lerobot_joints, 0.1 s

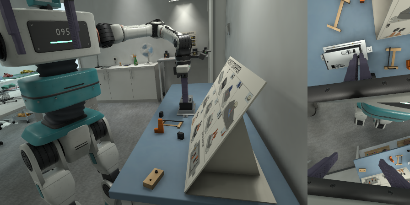R joints 127 36 -84 115 -50 100 -95, 300 -115 363, 0 0 -100, 0 100 0, 128. L joints 105 76 -119 112 87 -75 -122, 389 389 73, 0 0 -100, 39 -92 0, 6. Torso joints 390. Base. Camera 811 -336 351, -62 72 -32, 78 62 -10
{"right_j1.pos": 126.9, "right_j2.pos": 35.6, "right_j3.pos": -84.0, "right_j4.pos": 115.2, "right_j5.pos": -50.5, "right_j6.pos": 100.4, "right_j7.pos": -94.9, "right_grip.pos": 100, "left_j1.pos": 105.1, "left_j2.pos": 76.4, "left_j3.pos": -119.1, "left_j4.pos": 112.2, "left_j5.pos": 87.5, "left_j6.pos": -75.4, "left_j7.pos": -121.8, "left_grip.pos": 5, "t1.pos": 389.9, "forward.pos": 0.0, "left.pos": 0.0, "turn_left.pos": 0.0}

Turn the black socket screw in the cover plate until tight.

{"right_j1.pos": 126.9, "right_j2.pos": 35.6, "right_j3.pos": -84.0, "right_j4.pos": 115.2, "right_j5.pos": -50.5, "right_j6.pos": 100.5, "right_j7.pos": -94.9, "right_grip.pos": 100, "left_j1.pos": 104.9, "left_j2.pos": 76.2, "left_j3.pos": -119.1, "left_j4.pos": 111.8, "left_j5.pos": 88.0, "left_j6.pos": -75.4, "left_j7.pos": -122.1, "left_grip.pos": 16, "t1.pos": 389.8, "forward.pos": -0.1, "left.pos": 0.0, "turn_left.pos": 0.0}
